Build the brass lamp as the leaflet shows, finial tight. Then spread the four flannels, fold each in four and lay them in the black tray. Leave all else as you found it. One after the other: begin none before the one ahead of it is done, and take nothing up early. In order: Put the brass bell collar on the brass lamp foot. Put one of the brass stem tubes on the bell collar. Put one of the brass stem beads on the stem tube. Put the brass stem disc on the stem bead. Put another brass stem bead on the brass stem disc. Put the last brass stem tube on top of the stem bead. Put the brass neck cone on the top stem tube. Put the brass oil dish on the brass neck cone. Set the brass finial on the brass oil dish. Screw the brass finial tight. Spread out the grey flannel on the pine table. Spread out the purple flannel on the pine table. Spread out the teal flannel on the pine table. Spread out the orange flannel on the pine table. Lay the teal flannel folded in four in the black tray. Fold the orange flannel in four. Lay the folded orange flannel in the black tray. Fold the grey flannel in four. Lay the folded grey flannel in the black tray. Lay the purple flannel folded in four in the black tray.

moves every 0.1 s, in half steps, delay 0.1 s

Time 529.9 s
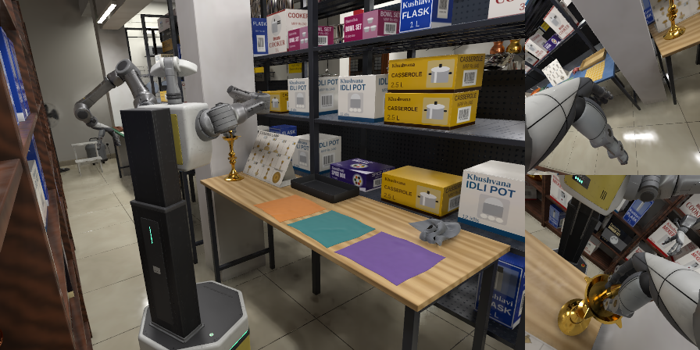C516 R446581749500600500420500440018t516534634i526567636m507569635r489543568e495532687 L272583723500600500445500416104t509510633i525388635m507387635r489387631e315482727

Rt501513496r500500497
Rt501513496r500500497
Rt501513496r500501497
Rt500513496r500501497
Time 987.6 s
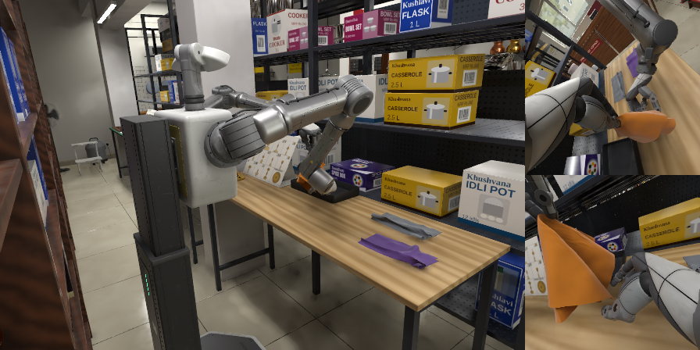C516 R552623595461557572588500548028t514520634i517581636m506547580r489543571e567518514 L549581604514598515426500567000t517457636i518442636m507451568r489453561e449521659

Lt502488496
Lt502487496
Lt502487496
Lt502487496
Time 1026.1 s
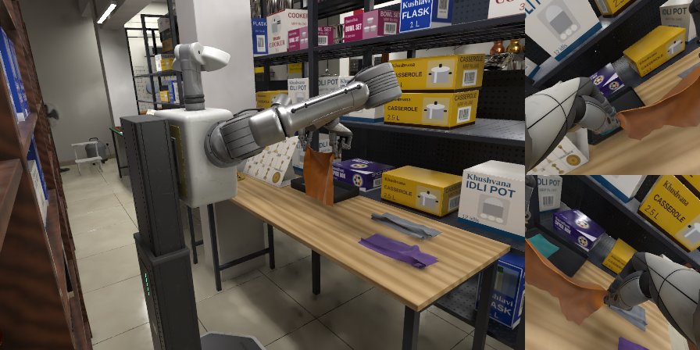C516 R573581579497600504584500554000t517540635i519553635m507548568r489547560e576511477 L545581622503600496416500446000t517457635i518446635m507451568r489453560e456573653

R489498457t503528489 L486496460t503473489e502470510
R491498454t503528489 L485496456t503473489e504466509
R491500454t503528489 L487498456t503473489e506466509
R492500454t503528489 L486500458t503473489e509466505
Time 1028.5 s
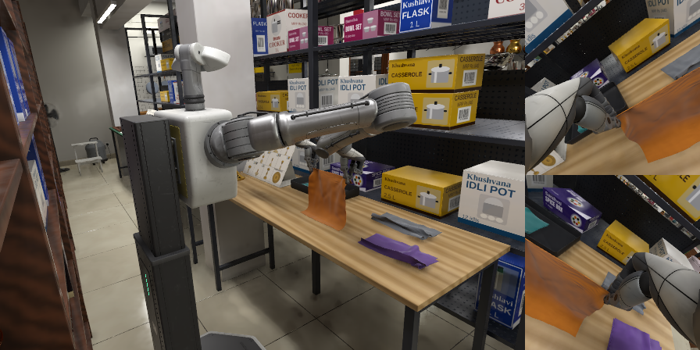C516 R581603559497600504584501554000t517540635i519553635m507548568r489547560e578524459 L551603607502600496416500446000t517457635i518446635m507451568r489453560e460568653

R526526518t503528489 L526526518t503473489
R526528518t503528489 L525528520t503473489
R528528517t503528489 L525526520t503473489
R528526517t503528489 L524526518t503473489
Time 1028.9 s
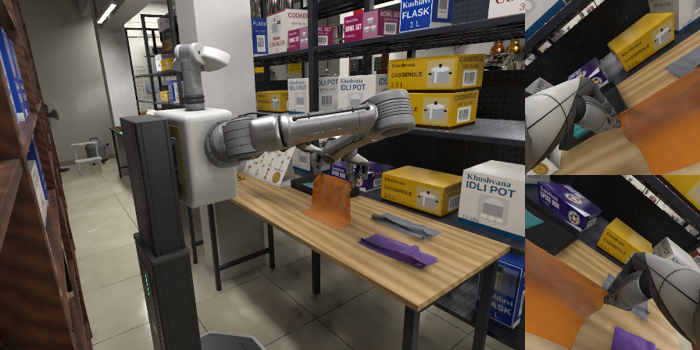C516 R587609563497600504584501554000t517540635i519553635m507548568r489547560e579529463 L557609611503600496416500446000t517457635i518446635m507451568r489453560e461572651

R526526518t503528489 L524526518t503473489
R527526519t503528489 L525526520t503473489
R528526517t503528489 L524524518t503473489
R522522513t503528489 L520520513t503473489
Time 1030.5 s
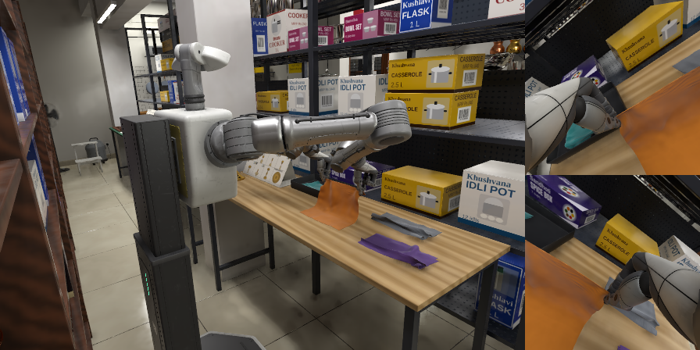C516 R595618569498600505584500554000t517540635i519553635m507548568r489547560e580535469 L565618616504600496416501446000t517457635i518446635m507451568r489453560e463576648

R473510485506500489500t503528489 L473510487507500491500t503473489
R464514480507500486500t503528489 L463514482508500488500t503473489
R461518479509498486500t503528489 L460518479509500486500t503473489
R461518479511500485500t503528489 L460520479509500486500t503473489e468530502
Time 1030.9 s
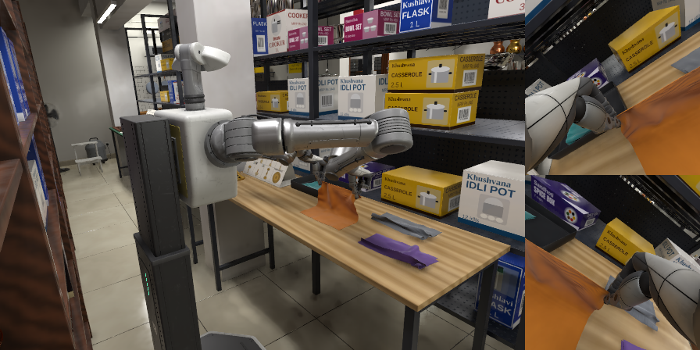C516 R589621565507599510584489554000t517540635i519553635m507548568r489547560e580542464 L558621613513599502416512447000t517457635i518446635m507451568r489453560e457582649

R463522478509500486500t503528489e497538486 L461522479507500486500t503473489e471528498
R466524479508500488500t503528489 L464524480507500486500t503473489e472532494
R466526479508500488500t503528489 L467526481508500488500t503473489e473534491
R466528479508500488500t503528489 L466528479506500489500t503473489e475534491
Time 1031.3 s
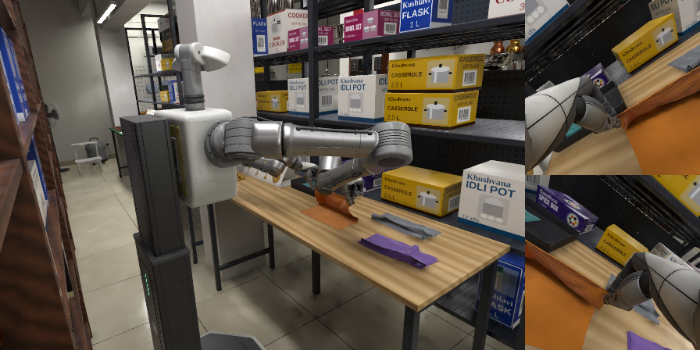C516 R581626561517597517582476552000t517540635i519553635m507548568r489547560e579550461 L551626609523597509418524448000t517457635i518446635m507451568r489453560e450589648

R468528478506500489500t503528489 L468528478506500489500t503473489
R468530478506500489500t503528489 L469528480508500488500t503473489
R469530480508500488500t503528489 L469530482508500488500t503473489
R471532481508500488500t503528489 L469532482508500488500t503473489
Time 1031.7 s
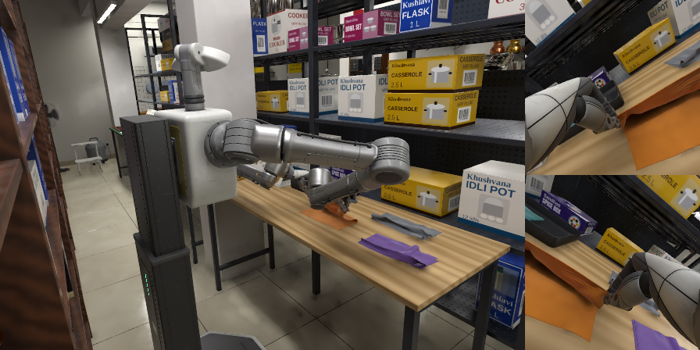C516 R575633557525594522579466551000t517540635i519553635m507548568r489547560e578561459 L545632605531594514421534449000t517457635i518446635m507451568r489453560e444596645

R474534482508500488500t503528489e490544497 L472534483506500489500t503473489
R474534482508500488500t503528489e489542500 L474536482506500489500t503473489
R477528485506500489500t503528489 L477530485506500489500t503473489
R482522488505500491500t503528489 L481522490505500491500t503473489
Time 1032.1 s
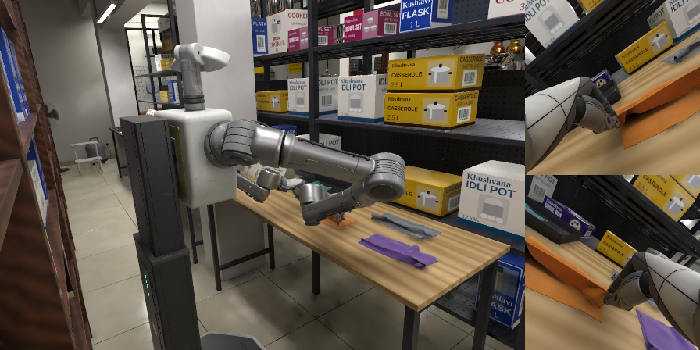C516 R570640554534590528576457548000t517540635i519553635m507548568r489547560e575571458 L540640601539590519424543451000t517457635i518447635m507451568r489453560e438603642

R489512494t503528489 L489512494t503473489
R495504498t503528489 L495504498t503473489
Rt503528489 Lt503473489
Rt503528489 Lt503473489
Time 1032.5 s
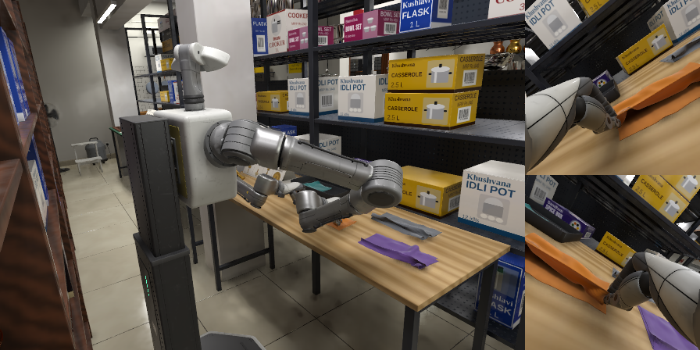C516 R569641553535589529575455548000t517540635i519553635m507548568r489547560e574573458 L539641601540589520425545451000t517457635i518447635m507451568r489453560e437605641

Rt503528489 Lt503473489
R503492501t503528489 L503490503t503473489e509490507
R509482505497498503500t503528489 L509482505499500503500t503473489
R517470510494498507500t503528489 L515470511496500506500t503473489
R523458515495500509500t503528489e514450507 L521458515493500509500t503473489
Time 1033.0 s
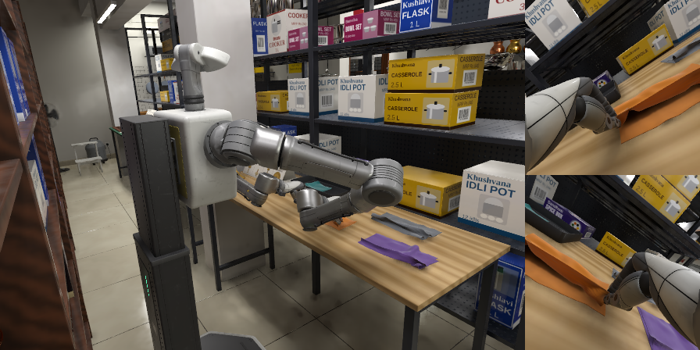C516 R570639554533590528576457549000t517540635i519553635m507548568r489547560e576569458 L540639602539590519424543451000t517457635i518447635m507451568r489453560e440602643

R526454516494500511500t503528489 L524454516494500511500t503473489
R526452516492500512500t503528489 L526452518494502511500t503473489
R526454518492500512500t503528489 L526454518492500512500t503473489e531458520
R529458519492500512500t503528489 L529458519492500512500t503473489e534456516
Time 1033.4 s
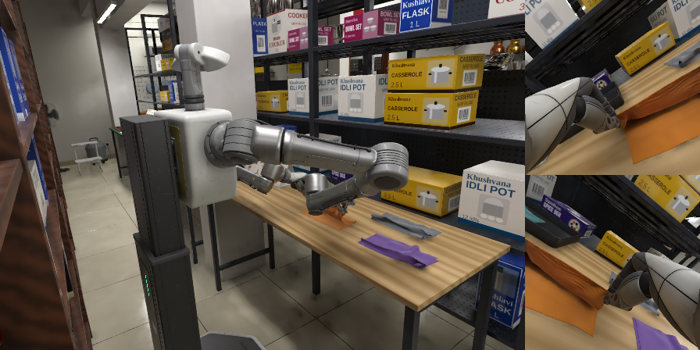C516 R576630558526594523579466551000t517540635i519553635m507548568r489547560e578557459 L546630605531594514421534449000t517457635i518446635m507451568r489453560e446594646

R534464521493500514500t503528489 L533464524493500514500t503473489e533458513
R539470523491500514500t503528489 L536470527491500514500t503473489e534458510
R540472525491500514500t503528489 L539472528489500515500t503473489
R541474527491500514500t503528489 L541474527489500515500t503473489
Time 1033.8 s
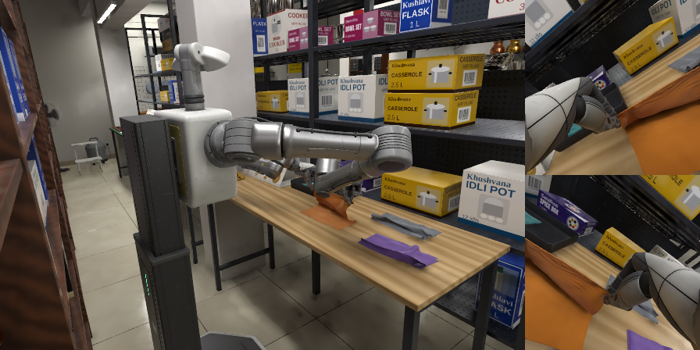C516 R584623563515597516582478553000t517540635i519553635m507548568r489547560e580547462 L553623610521598507418522447000t517457635i518446635m507451568r489453560e453585649

R542484524491500514500t503528489 L541484527491500514500t503473489
R540496525491500514500t503528489e504472531 L541496527493500514500t503473489
R540506525492500512500t503528489e503480535 L540506525492500512500t503473489
R541514527492500512500t503528489e503488540 L539514528491500510500t503473489
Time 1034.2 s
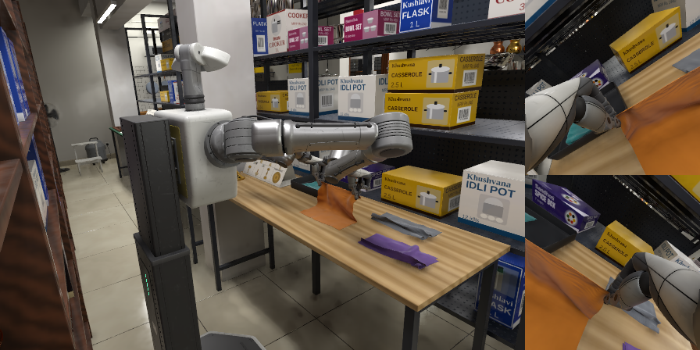C516 R592621568504600509584492554000t517540635i519553635m507548568r489547560e580540468 L562621616509600500416508446000t517457635i518446635m507451568r489453560e460580648

R535516523493500509500t503528489 L533516524495500509500t503473489
R524512516496500506500t503528489 L524514516496500506500t503473489
R511506506t503528489 L513508510497500503500t503473489
R503500501t503528489 Lt503473489
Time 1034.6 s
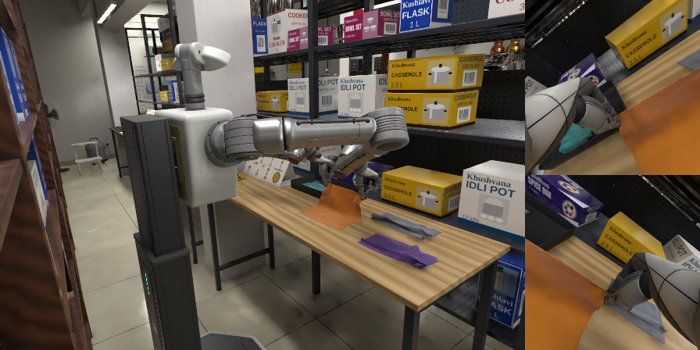C516 R599625573497600505584500554000t517540635i519553635m507548568r489547560e580540473 L569624620503600495416500446000t517457635i518446635m507451568r489453560e464578647

R499500498500500500500t503528489 Lt503473489
Rt503528489 Lt503473489
Rt503528489 Lt503473489
R497498499t503528489 Lt503473489
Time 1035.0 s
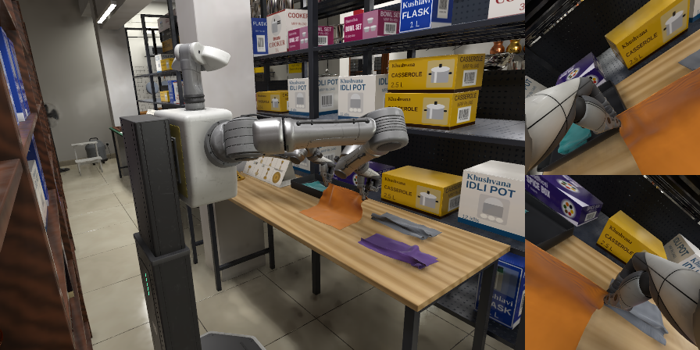C516 R600625573497600505584500554000t517540635i519553635m507548568r489547560e580540473 L569625620503600495416500446000t517457635i518446635m507451568r489453560e464578647

Rt503528489 Lt503473489
Rt503528489 Lt503473489
R497498497t503528489 L495498498t503473489
R489498494501500497500t503528489 L489498494501500497500t503473489
R482496488502500495500t503528489 L483496490503500497500t503473489
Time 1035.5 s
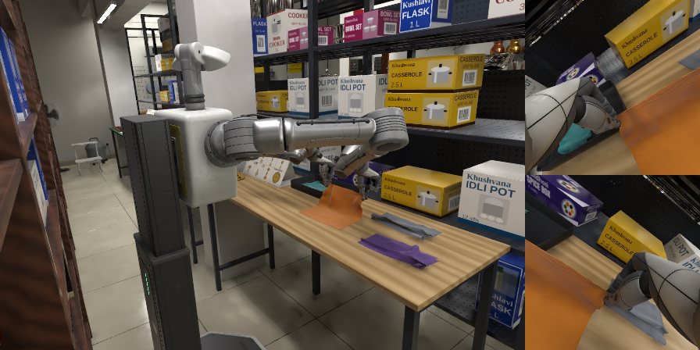C516 R599625572498600505584499554000t517540635i519553635m507548568r489547560e580540472 L568625620504600496416501446000t517457635i518446635m507451568r489453560e464578647

R474494482504500494500t503528489 L474494482506500493500t503473489
R466494479505500491500t503528489 L466496479505500491500t503473489e480510508
R465496477507500491500t503528489 L463498478505500491500t503473489
R466500479507500491500t503528489e500516483 L466498479505500491500t503473489
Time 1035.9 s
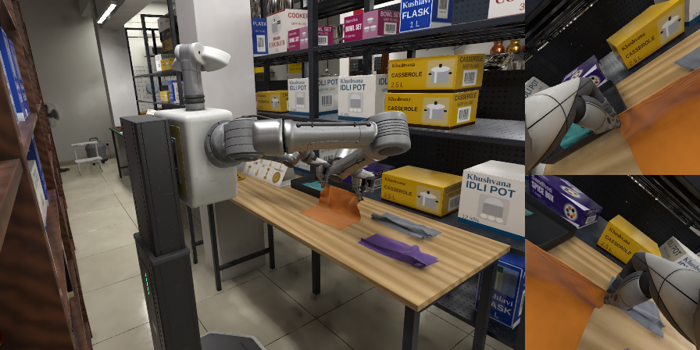C516 R592624568504600509584492554000t517540635i519553635m507548568r489547560e580543467 L562624616510600500416508446000t517457635i518446635m507451568r489453560e459581648

R468502478507500491500t503528489e499514487 L466502479507500491500t503473489
R465506477507500491500t503528489 L465506477506500489500t503473489
R463506478506500489500t503528489 L465506477506500489500t503473489
R465508477506500489500t503528489 L465508477506500489500t503473489
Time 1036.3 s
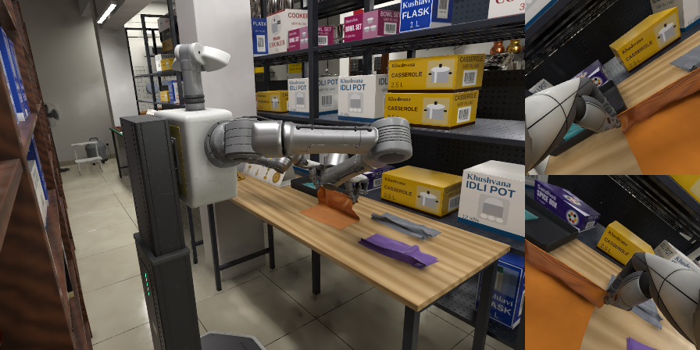C516 R586625564512598514583482553000t517540635i519553635m507548568r489547560e580547463 L555625611518598505417518447000t517457635i518446635m507451568r489453560e453586648

R468512478506500489500t503528489 L466512479506500489500t503473489
R469516480506500489500t503528489 L469516480508500488500t503473489
R469518480508500488500t503528489e495534493 L469518482508500488500t503473489e478524494
R469520480508500488500t503528489 L469520482508500488500t503473489
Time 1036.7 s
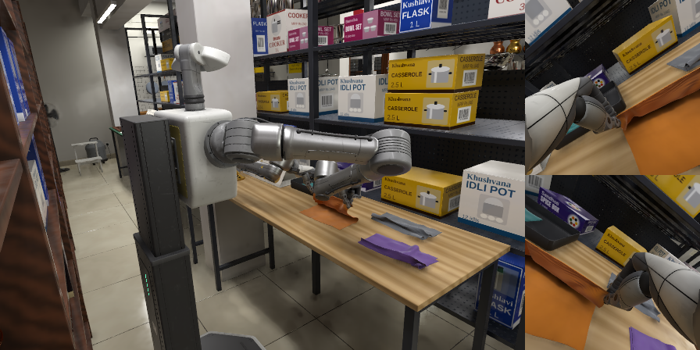C516 R579628560521596519581472552000t517540635i519553635m507548568r489547560e579554460 L549628607526596511419528448000t517457635i518446635m507451568r489453560e448592647

R469522482508500488500t503528489 L471520481508500488500t503473489
R471524481508500488500t503528489 L471522481506500489500t503473489
R474526482506500489500t503528489 L472526483506500489500t503473489
R476526484506500489500t503528489 L474528484506500489500t503473489
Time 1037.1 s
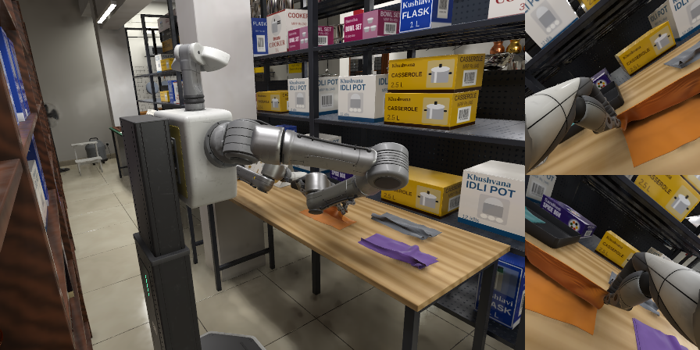C516 R573633556529592525578462550000t517540635i519553635m507548568r489547560e577564458 L543633604535592516422538450000t517457635i518446635m507451568r489453560e442599644

R477528485506500489500t503528489e492536501 L477530485507502491500t503473489e481522490
R478528487507500491500t503528489e491534504 L478526487507500491500t503473489e484518491
R483522490505500491500t503528489 L481520490505500491500t503473489
R488512492504500494500t503528489 L486514493504500494500t503473489
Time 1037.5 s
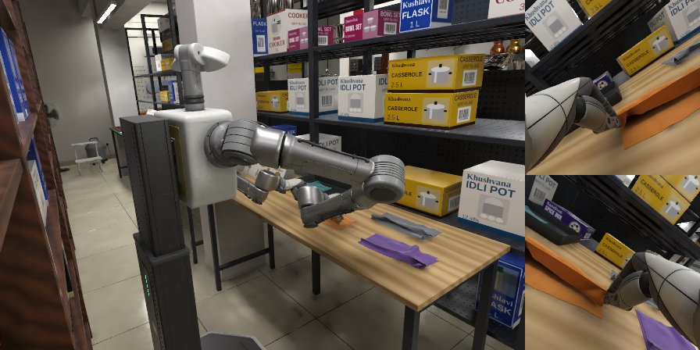C516 R570639554536589529575454548000t517540635i519553635m507548568r489547560e575571458 L539639601541589520425546452000t517457635i518446635m507451568r489453560e438603642

R491506495t503528489 Lt503473489
Rt503528489 L497500499t503473489
Rt503528489 Lt503473489
Rt503528489 Lt503473489
Rt503528489 Lt503473489
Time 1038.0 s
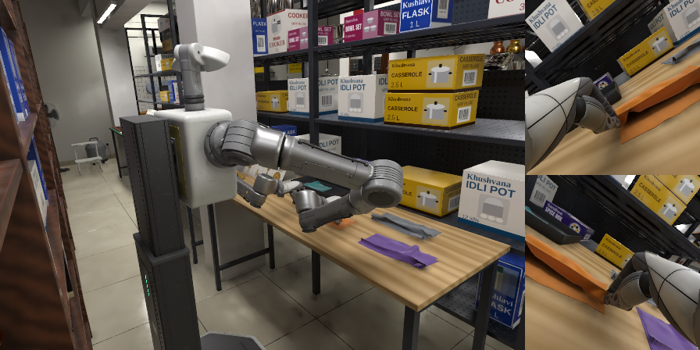C516 R569640553536588530574453547000t517540635i519553635m507548568r489547560e574573458 L539640601542588521426547452000t517457635i518446635m507451568r489453560e437604641

Rt503528489 Lt503473489
Rt503528489 L498500501t503473489
Rt503528489 L497500503t503473489
Rt503528489 Lt503473489
Rt503528489 L498498501t503473489
Rt503528489 Lt503473489
Rt503528489 Lt503473489
R497500497t503528489 L496500500t503473489
R493504494501500497500t503528489 L492502497501500497500t503473489
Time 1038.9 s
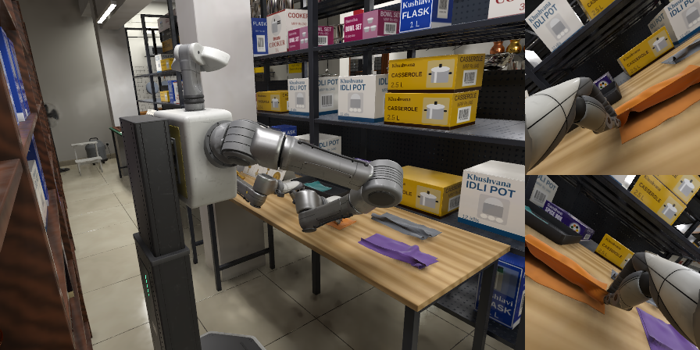C516 R569640553536588530574453547000t517540635i519553635m507548568r489547560e574573458 L539640601542588521426547452000t517457635i518446635m507451568r489453560e437604641

R488506492502500495500t503528489 L489506494502500495500t503473489
R483510490504500494500t503528489 L486510493504500494500t503473489
R482512488504500494500t503528489 L486512491504500494500t503473489
R482512488504500494500t503528489 L486512491503500492500t503473489
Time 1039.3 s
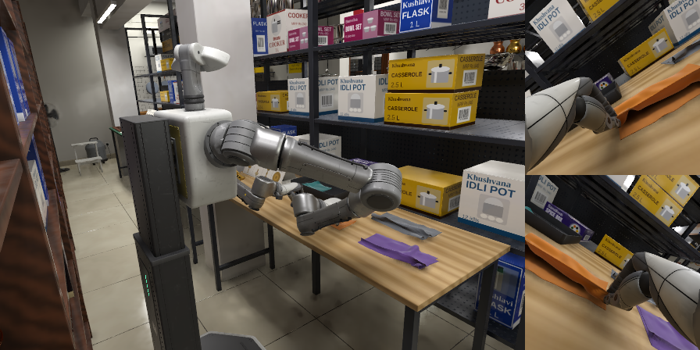C516 R566642551539586531573450546000t517540635i519553635m507548568r489547560e573577457 L537642600545586523427550453000t517457635i518446635m507451568r489453560e435607640

R484508491504500494500t503528489e495514504 L486510493504500494500t503473489
R489506494504500494500t503527489 L490506496502500495500t503473489
R494504496t503527489 L495504498t503473489
Rt503528489 Lt503473489
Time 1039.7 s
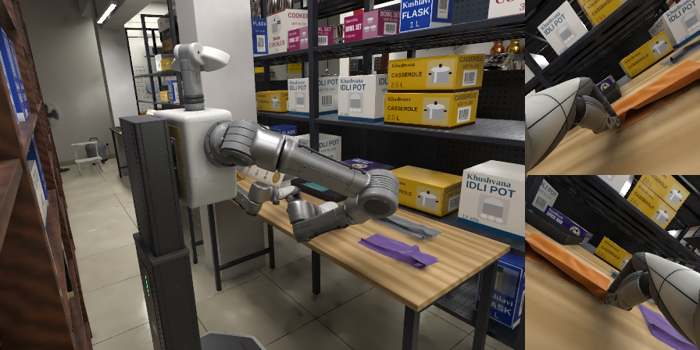C516 R564644550543584534571446545000t517540635i519553635m507548568r489547560e572580458 L534644599548584525430554454000t517457635i518446635m507451568r489453560e433609639

Rt503528489 Lt503473489
Rt503528489 Lt503473489
R497498499t503527489 Lt503473489
Rt503527489 Lt503473489
R503492501498500501500t503528489 L501492502501502502500t503473489
R508486503497500503500t503528489 L504484505499502503500t503473489
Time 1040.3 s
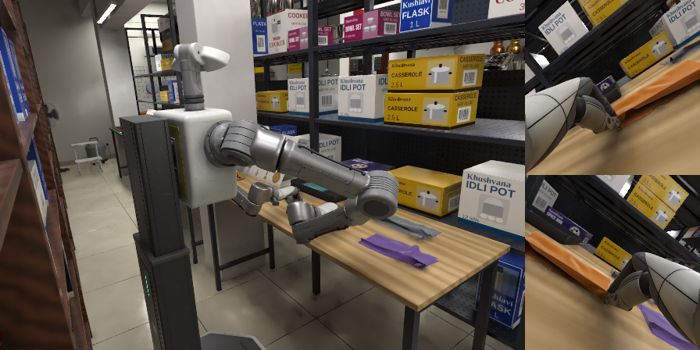C516 R564643550543584533571446545000t517540635i519553635m507548568r489547560e572580458 L535643599548584525429554455000t517457635i518446635m507451568r489453560e433608639

R512476508496500506500t503528489 L510474509496500506500t503473489e516482513
R517468510497500508500t503528489 L515466511495500509500t503473489e524476516
R520462513495498509500t503528489 L518462512495500509500t503473489e524474516
R520462513495500509500t503528489 L518460512495500509500t503473489e523474515
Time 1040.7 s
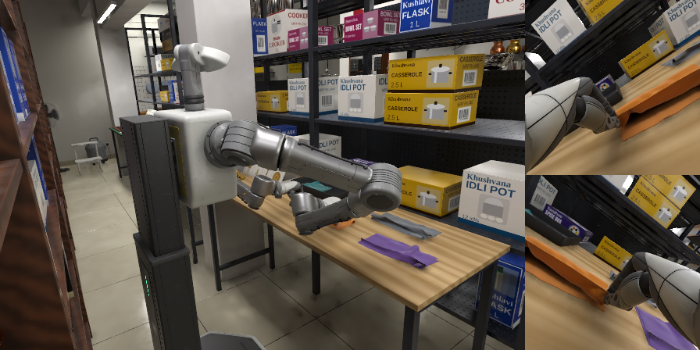C516 R568637552538587531574452547000t517540635i519553635m507548568r489547560e574573457 L538637601543588522426548453000t517457635i518446635m507451568r489453560e437604642

R520464513495500509500t503528489 L518462512493500509500t503473489e525472514
R521464515495500509500t503528489 L520464513493500509500t503473489
R524466516493500509500t503528489 L524466516495500509500t503473489
R528470517494500511500t503528489e511452506 L524468518494500511500t503473489
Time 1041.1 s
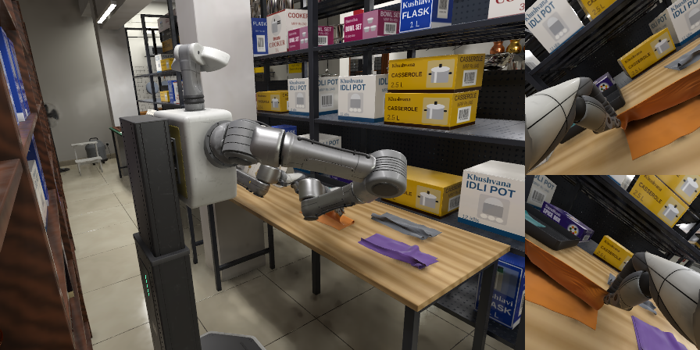C516 R572630556532591526577459549000t517540635i519553635m507548568r489547560e577564458 L543630604537591517423540451000t517457635i518446635m507451568r489453560e442598645

R529472519496500510500t503528489 L526470518494500511500t503473489
R531472518495500509500t503528489 L527472519493500509500t503473489
R531472518493500509500t503528489 L527474519493500509500t503473489
R529472519493500509500t503528489 L529472519495500509500t503473489e528466511
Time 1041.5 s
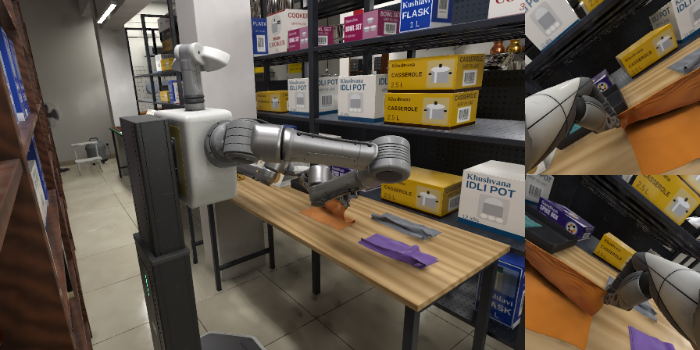C516 R579625560524595522580468551000t517540635i519553635m507548568r489547560e579555459 L549625608529595512420531449000t517457635i518446635m507451568r489453560e447592647

R530478521495500509500t503528489 L530480521495500509500t503473489e529468508
R534484521495500509500t503528489 L530490522495500509500t503473489e527476502
R534492521495500509500t503528489 L533496524495500509500t503473489e524480501
R534496521497500508500t503528489 L533498524495500509500t503473489e523482499
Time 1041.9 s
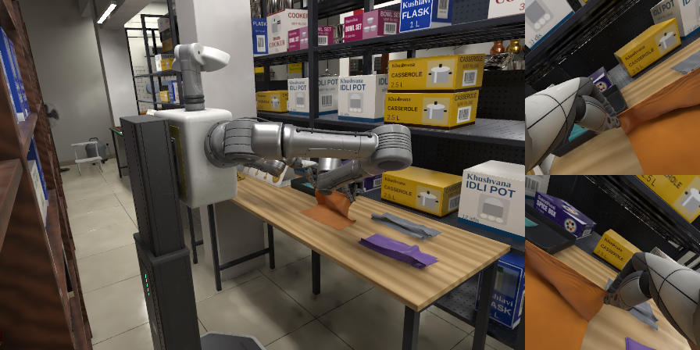C516 R586622565517597518582476552000t517540635i519553635m507548568r489547560e580549462 L556622612522597508418523448000t517457635i518446635m507451568r489453560e453586649

R534500521496500506500t503528489 L529502519496500506500t503473489e521488498
R534502521496500506500t503528489 L523506515497500503500t503473489e516494496
R521508515t503528489 L507514506499500498500t503473489e502508495
R503516503501500497500t503528489 L489524494503500492500t503473489e486524493
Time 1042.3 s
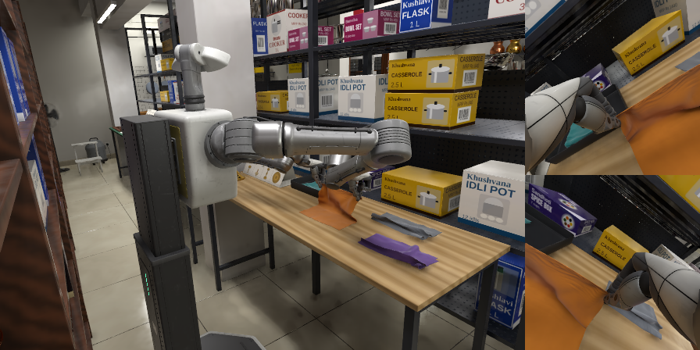C516 R593623569513598515583481553000t517540635i519553635m507548568r489547560e580547465 L561624616519598506417520447000t517457635i518446635m507451568r489453560e455584648

R486524491503500492500t503528489 L474526484506500489500t503473489e477532492
R476524484506500489500t503528489 L468520478508500488500t503473489e476532492
R469524480508500488500t503528489 L463516478508500488500t503473489e474530493
R465520477509500486500t503528489 L463516478508500488500t503473489e473530491
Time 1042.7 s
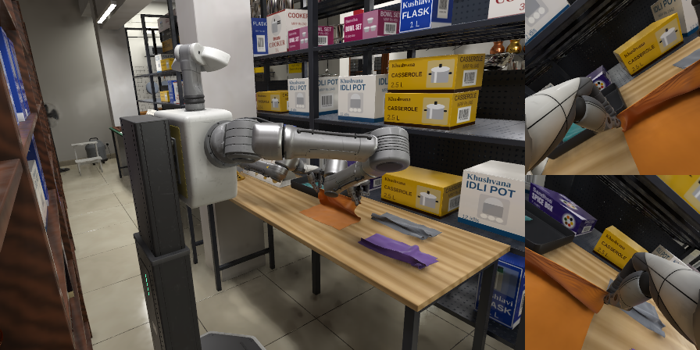C516 R589629566520596519581473552000t517540635i519553635m507548568r489547560e579554463 L555629612527595512419529448000t517457635i518446635m507451568r489453560e450591647

R463516476509500486500t503528489 L463516478508500488500t503473489e472530489
R463516476509500486500t503528489 L463516478508500488500t503473489e472530489
R465520477508500488500t503528489 L465518477507500486500t503473489e474530489
R466522479508500488500t503528489 L466522479508500488500t503473489e474530489
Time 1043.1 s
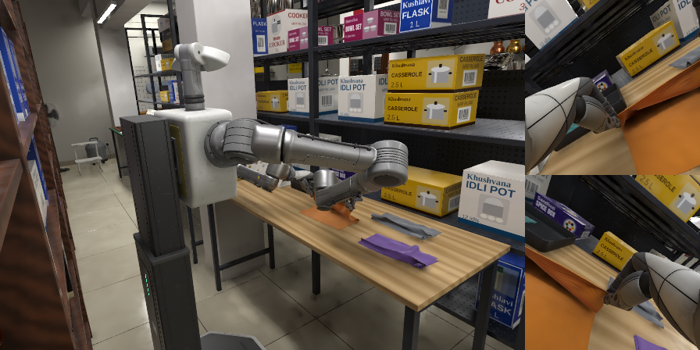C516 R582632562530592525578461550000t517540635i519553635m507548568r489547560e578562460 L548632607536591517423540451000t517457635i518446635m507451568r489453560e443598645

R466524479507500486500t503528489 L467524481506500489500t503473489e473528487
R468526478507500486500t503527489 L469524480506500489500t503473489e473526487
R470528479508500488500t503527489 L469526482506500489500t503473489e475526486
R472530483509500490500t503528489 L472530483506500489500t503473489e474526484
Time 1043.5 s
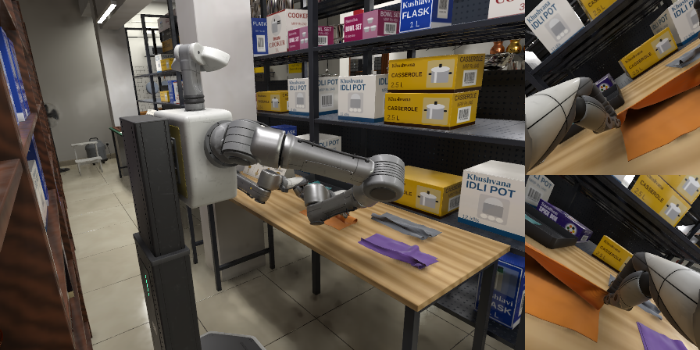C516 R575638558538587531573451547000t517540635i519553635m507548568r489547560e575572459 L542638603544587522427549453000t517457635i518446635m507451568r489453560e437604642

R477528485505500491500t503528489 L477526485507500491500t503473489e480522487
R483520490503500492500t503527489 L483520490504500494500t503473489e487514490
R491512493t503527489 L489512494503500497500t503473489
Rt503527489 Lt503473489
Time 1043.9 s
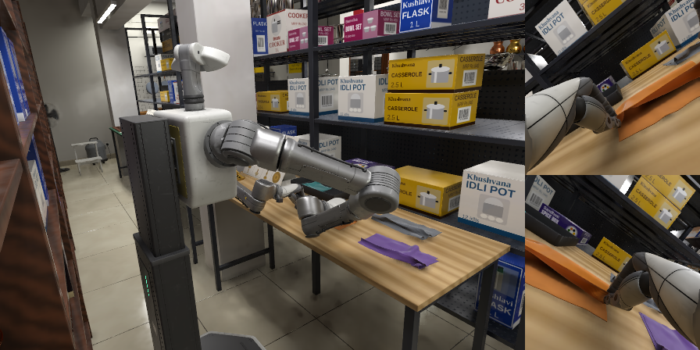C516 R572643555543584533571446545000t517540635i519553635m507548568r489547560e573578459 L538642601548584525429554455000t517457635i518446635m507451568r489453560e434608639

Rt503527489 Lt503473489
Rt503528489 Lt503473489
Rt503527489 Lt503473489
R497496499t502522491i503482491m500500502r500499501 Lt502479491i503518491m500500501r500501501
Rt500507496i500499498m500499506r500498505 Lt500495496i500501498m500501506r500502505
R497498497t498492499i497518502m500498509r500496508 L496498500t498511499i498483501m500502509r500503508
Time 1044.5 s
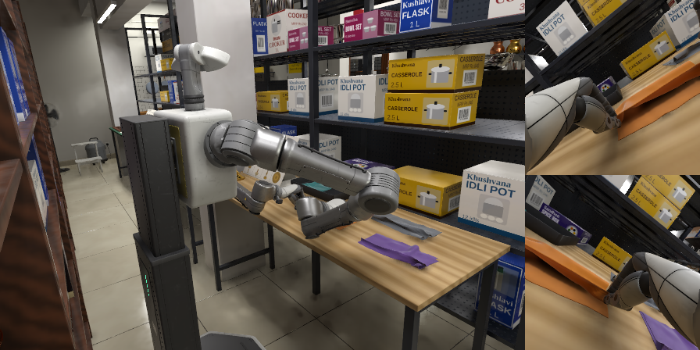C516 R572643555543584533571446545000t517541635i519554635m507548569r489546561e573578458 L538643601548584526429554455000t517457635i519446635m507451568r489454561e434608639

R494498496t498488499i497519500m500500507r500497508 L495498498t497515499i497481500m500500507r500501506
R492498497t498486500i498518500m500500507r500499506 L494498496t497516500i497481500m499500507r500501506
R494496496t499493500i500507499m500499503 L494496496t499507500i499492500m500501504
R494496496i500502500m499500502 Li500499500m500500502
